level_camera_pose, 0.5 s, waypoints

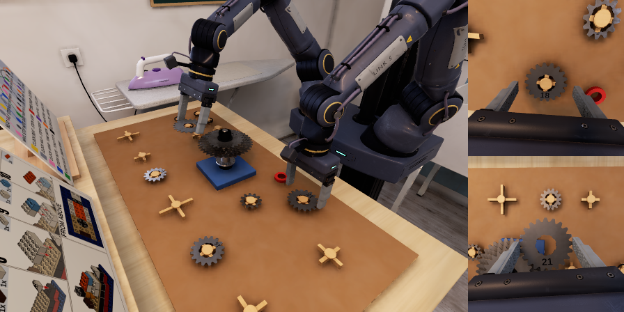R -119 325 640, -26 94 -22, -64 0 77, 87. L 174 428 479, 0 100 0, -56 0 83, 91. Base. Camera 482, 0 56 83, 100 0 0
R470581410474594478436500577087 L544607370500600500444500583091 B500500500

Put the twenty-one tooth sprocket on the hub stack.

R493576404472593475433500574077
